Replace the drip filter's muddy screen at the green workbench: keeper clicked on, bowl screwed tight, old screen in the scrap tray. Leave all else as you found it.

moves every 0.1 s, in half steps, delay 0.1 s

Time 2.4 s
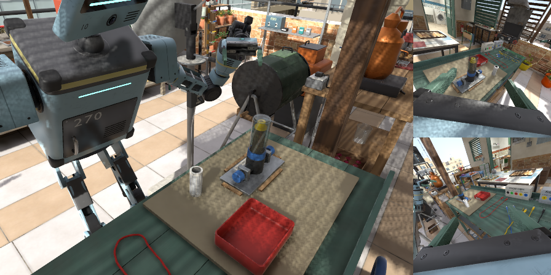C533 R382569327596523514514502401110e314621360 L534571477498530405400502502110e507624550

hold
R500494500 L500494500
R498478501e503482497 L498476501e498476505
R498458501499500498500e505466498 L498458501499500498500e495458509
R499450503e504456498 L499450503e493450510
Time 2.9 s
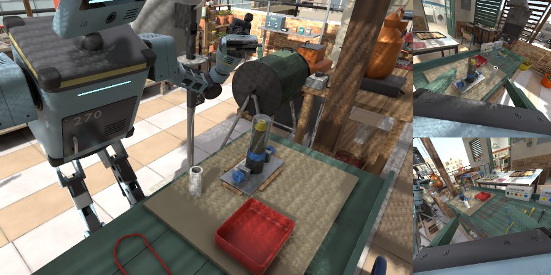C533 R381566328596523514514502401110e314620359 L534567477498529404400502503110e507621551

R500454500e500456500 L501454502e495450509
R500462500e501458502 L502462499e492456508
R502480499501500502500e501472508 L501480497501500502500e489470505
R503498497 L501498497e490488502
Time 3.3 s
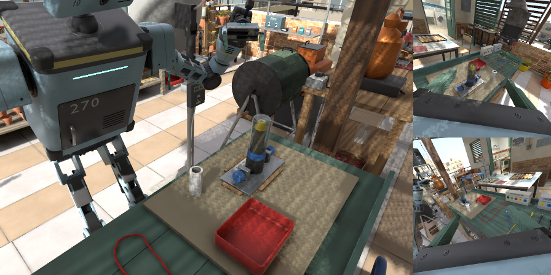C533 R381556328596523514514502401110e315610359 L534558477498529404400503502110e506610553

hold
hold
hold
hold
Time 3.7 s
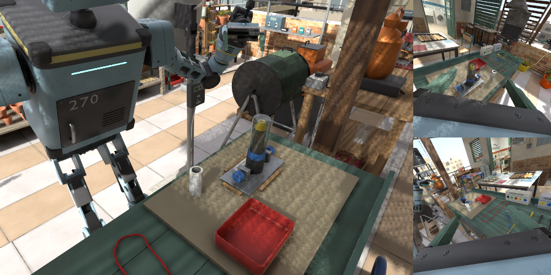C533 R382557327596523514514502401110e315609360 L534559477498530405400502503110e505609553

R522514501 L494518481504502498500
R547532501501500502500 L484538459509504496500
R568548500502502504500 L476556441513506494500
R579556500500502504500 L470564428518510492500
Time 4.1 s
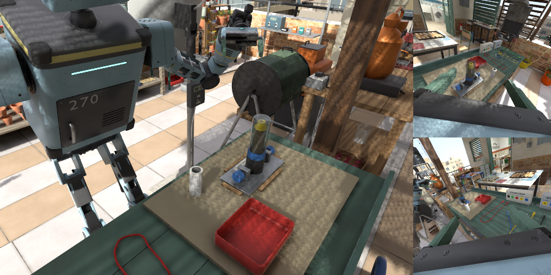C533 R388561327596524514513503401110e316610361 L532564471497534406400504505110e504610553

R585560504499502507500 L468564422525514491500
R586560508500504509500 L468558422526514490500
R579554511500504511500 L468548429526514489500
R573548511500504511500 L472538436524514489500
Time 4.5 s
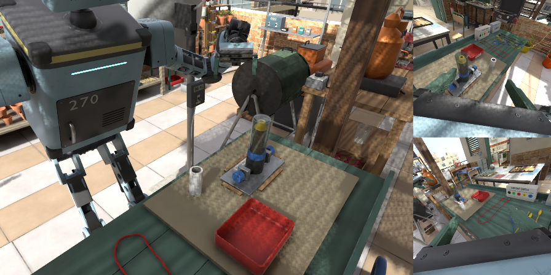C533 R407574328595530512511504401110e318613361 L524578454491551414402509516110e508604554

R563542514500506511500 L475530448522512490500
R550534513500506511500 L483522462518510492500e532424493
R541526513500504509500 L489514470515508494500e531468471
R541522513500504509500 L490510472513506494500e533506450
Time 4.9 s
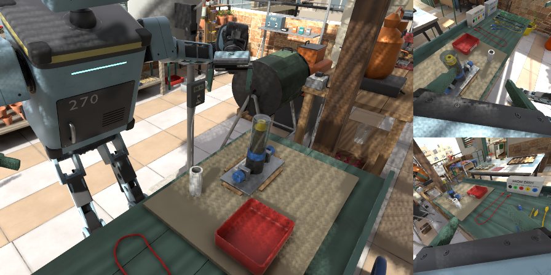C533 R420583331592537509507505400110e318611359 L520584444487564424404512526110e516585554

R547526517501506513500 L487512466515508494500e537532425
R561534530502508519500e520464465 L482514455522512490500e544536391
R572540540503510527500e548476455 L478514444527514488500e545522370
R571536547502512530500e574488450 L477510443529516487500
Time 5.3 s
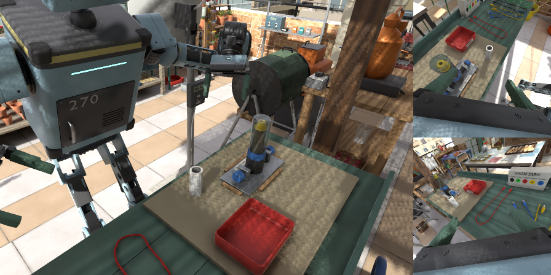C533 R432590337587549505502506400110e320606354 L516587435486575435407514535110e524590537

R562528551501514532500e593496452 L477506447529516487500
R551520556502514534500e605496456 L477500449529516487500
R546512559501514532500 L477496449529516487500e516448399
R537508560502514534500 L477494449529516487500e512428409
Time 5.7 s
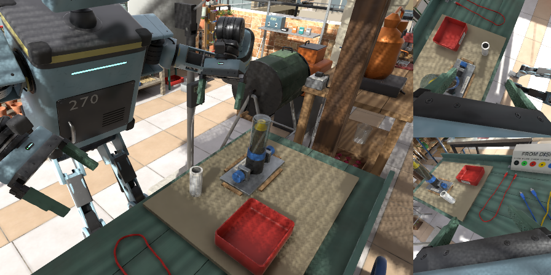C533 R446596349571571497489507401110e346603342 L510588422488590459415512551110e532584504

R531500561504514533500 L478488451529516487500e504420415
R525498561504514533500e608454478 L479486452530516489500e495418415
R519494562501512532500e595432478 L479480452529516487500e488416418
R512492562501512532500e591424484 L479480452529518487500e478416420
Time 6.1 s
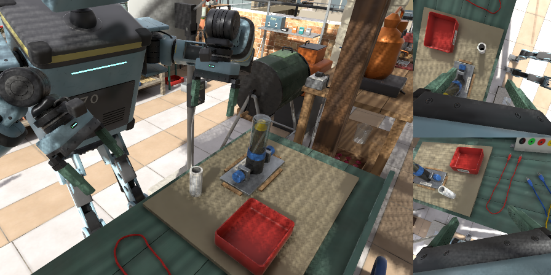C533 R451596361553585492478505403110e365598338 L506585412492597479422507562110e532571490

R509488560503512531500e584424493 L481478456527516488500e469418426
R507488550502510525500e565434499 L487480466522512490500e470432443
R505492535501508517500e542450501 L492486477515508494500e477452462
R503496516501504508500 L495494489e489476485
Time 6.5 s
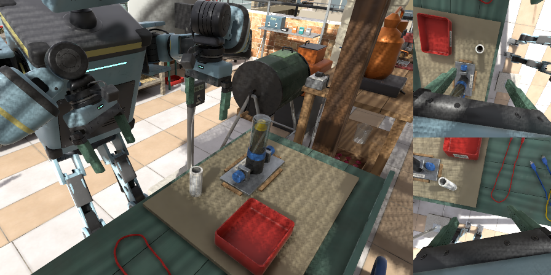C533 R453594373533594489470500405110e383582336 L503581404499600499429500571110e526554475

R500498504
L500500500500500500500
hold
hold
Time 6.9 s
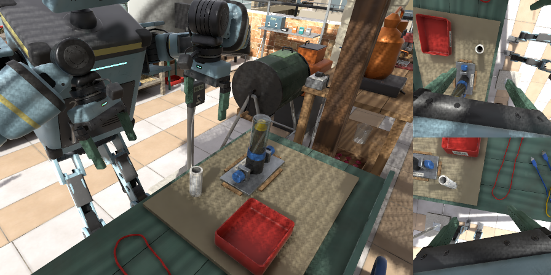C533 R453594374531595489468500405110e385579336 L502580403500600500430500571110e525551472

hold
B503504501
B507511503
B512519506
B516525508
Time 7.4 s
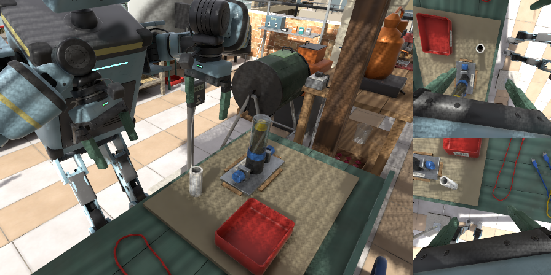C533 R455593374531594490469500405110e388579336 L504580404500600500430500571110e527551473

B519529509
B521532509
B522533509
B521533509
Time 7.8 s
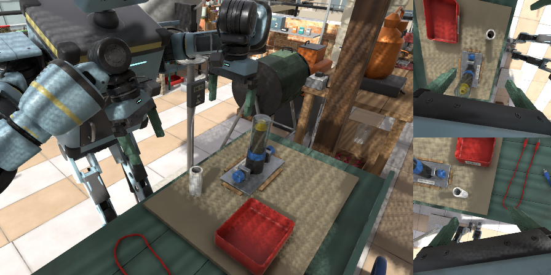C533 R472594380531595491471500404110e406579339 L521580410500600500428500569110e541551480

B519530509
B516526508
B513520507
B509514504
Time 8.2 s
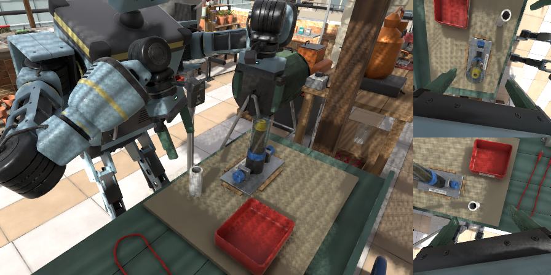C533 R491594386531595491474500403110e424579343 L538581417500600500426500567110e556551488

B505507502
hold
hold
hold
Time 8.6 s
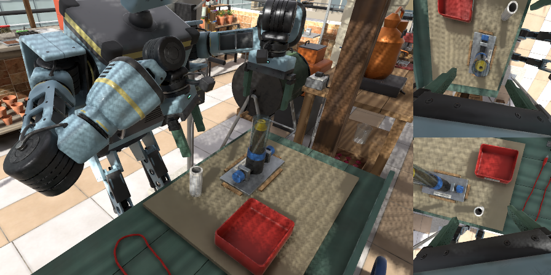C533 R496594387531595492475500403110e430579345 L543581420500600500426500567110e560551490

hold
R503500501
hold
hold
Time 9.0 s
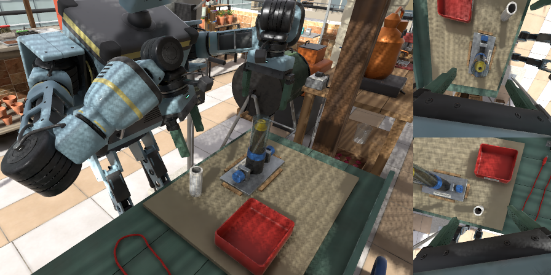C533 R495594387531595492475500403110e430579345 L543581419500600500426500567110e560551490

L501520497500500500466e501498502
L505542496502500499500e502496510
L505564498e504496514
L505574498499500498500e506506515
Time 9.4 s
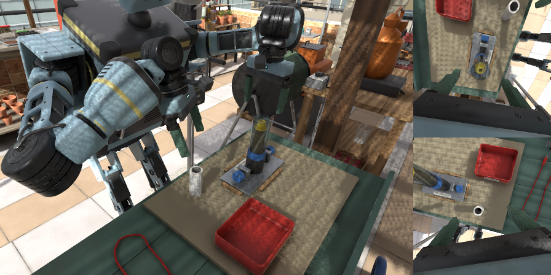C533 R495594387532595492475500403110e430579345 L543585419500600501426499567087e560551491

L502580499
L500572500
L500556500
L500538500
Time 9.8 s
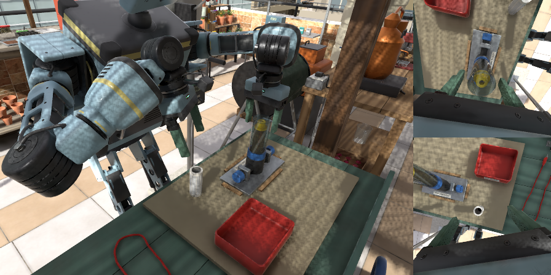C533 R495594387532595492475500403110e430580345 L544601419501600501426500567076e562555493

L499520498
L499510498
hold
hold
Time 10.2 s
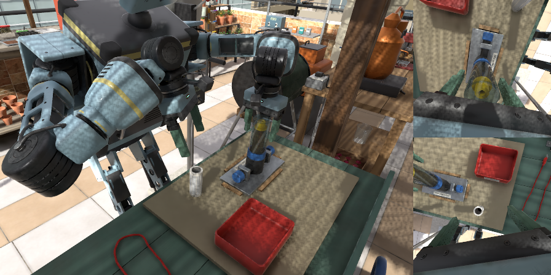C533 R495594387532595492475500403110e430579345 L544607419501600501426500567076e562558493

L500500500500500500460
L500500500500500500460
L500500500500500500460
L500500500500500500460
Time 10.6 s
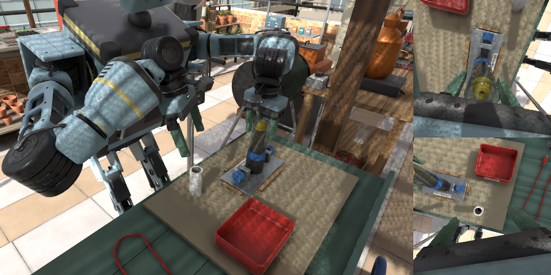C533 R495594387532595492475500403110e430580345 L544607419501600501426500567059e562558493

L500500500500500500490
L500500500500500500490
L500500500500500500490
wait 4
L500498500500454500500
L500498500500408500500
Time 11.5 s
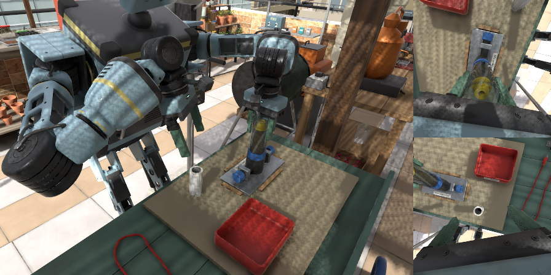C533 R495594387532595492475500403110e430580345 L544607419501600501423500564054e562558493

L500496500500392500500
L500496500500392500500
L498496501500390500500e498486501
L498494501500390500500
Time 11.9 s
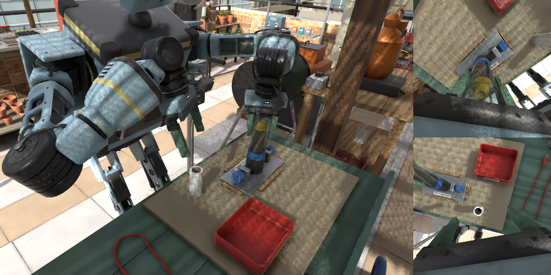C533 R495594387531595492475500403110e430580345 L544607419501600501400501500054e562557493

L496494502500392500500
L496494502500392500500
L496494500500392500500
L496494500500392500500
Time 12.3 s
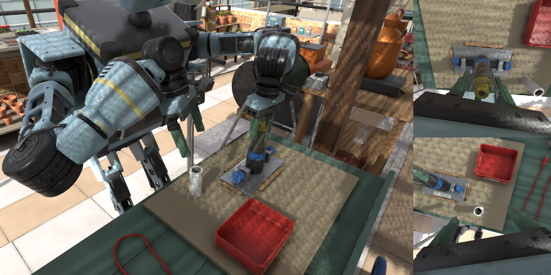C533 R496594387531595492475500403110e430579345 L545607419501600501432501427054e562555493

L493494499500392500500e497484497
L493494499500392500500
L493494499500392500500
L494494496500392500500
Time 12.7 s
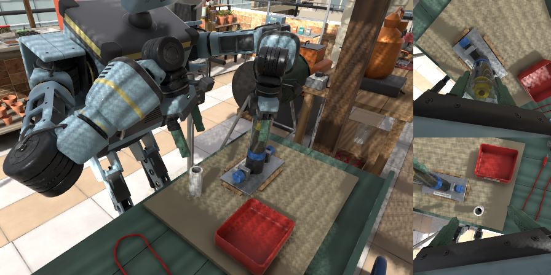C533 R496594387531595492475500403110e430580345 L545607419501600501507501400054e562553494

L494494496500392500500
L493494494500400500500
L493494494500438500500e495486493
L495494493500478500500e497490497
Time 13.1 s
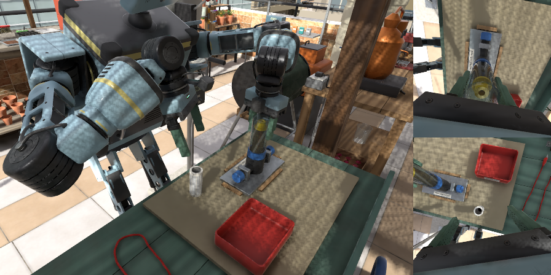C533 R496593387531595492475500403110e430580345 L545607420501600501580500440054e562551494

Le497492497
hold
hold
L495494493500502500510
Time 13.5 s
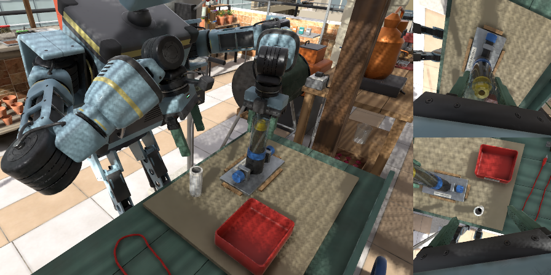C533 R496593387532594491475500403110e430579345 L544607420501600501582500443054e561550494

hold
hold
hold
L503502501500508500500
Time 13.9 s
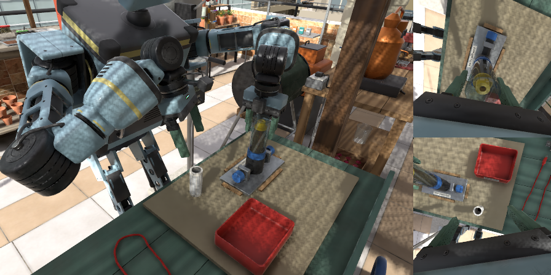C533 R495594387532595492475500403110e430579345 L544606418501600501582500443064e561549493

L501502502500546500500
L500500500500588500500
L500500500500606500500
L500500500500610500500
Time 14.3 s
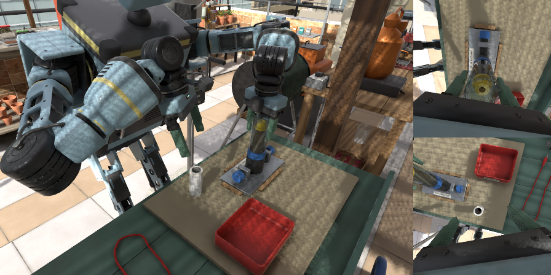C533 R495594387532595492475500403110e430579345 L544606419501600501558500419064e561551493

L500500500500610500500
L500502500500610500500
L500500500500610500500e501506497
L500500500500612500500
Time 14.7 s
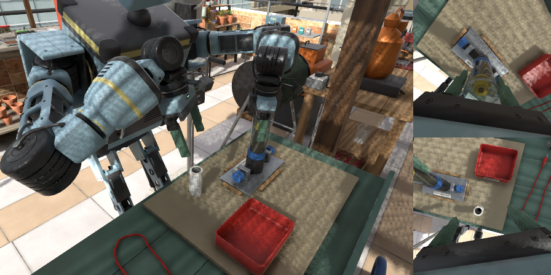C533 R495594387532595492475500403110e430579345 L544606419501600501480501402064e562554493

L500500500500612500500
L500498500500610500500
L500500500500610500500e501502502
L500502500500610500500
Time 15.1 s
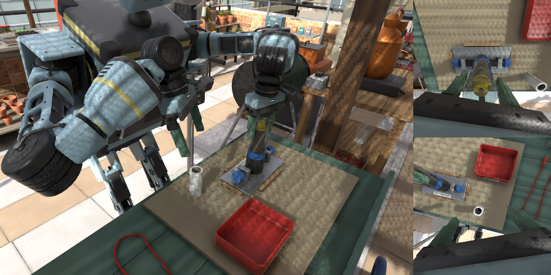C533 R495593387532595492475500403110e430579345 L544606419501600501414501450064e562556493

L500502500500610500500
L500502500500610500500
L500500500500610500500
L500500500500610500500
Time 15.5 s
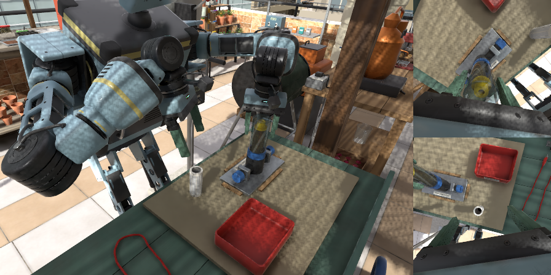C533 R495594387532595492475500403110e430579345 L544606419501600501408501539064e562558493

L500500500500610500500e500502500
L500500500500612500500
L500500500500612500500
L500502500501610502500
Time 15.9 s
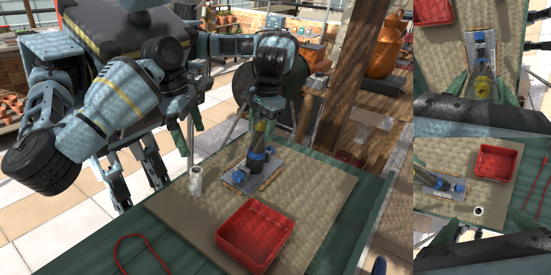C533 R495593387532594492475500403110e430579345 L544606419501600500458500591064e562558493

L502500499500610500500
L500500500500610500500e500500500
L500500500500610500500
L500500500500610500500
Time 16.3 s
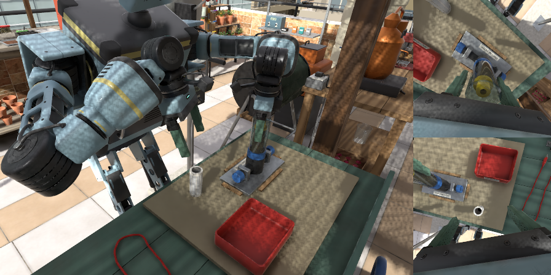C533 R495594387532595492475500403110e430579345 L544607419501600501548499588064e563560493

L500502500500610500500
L500500500500610500500
L500500500500610500500e500498500
L500500500500604500500
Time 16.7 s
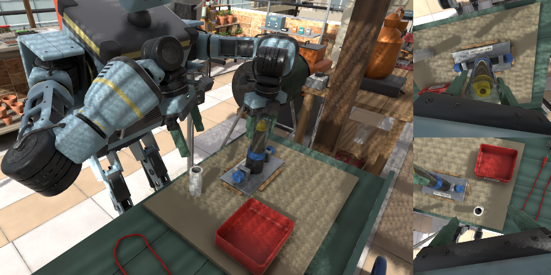C533 R495594387532595492475500403110e430579345 L544607419501600501594499534064e563562493

L500500500500566500500
hold
hold
L500500500500500500460
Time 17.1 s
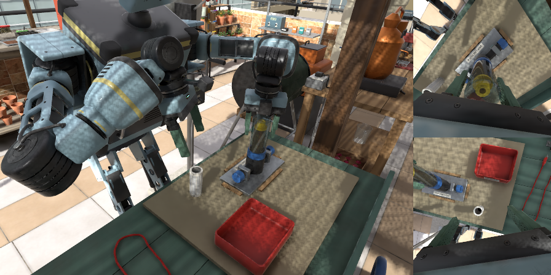C533 R495594387532595492475500403110e430579345 L544607419500600501599500485064e563561492

L500500500500500500460
L500500500500500500460
L500500500500500500490
L500500500500492500490
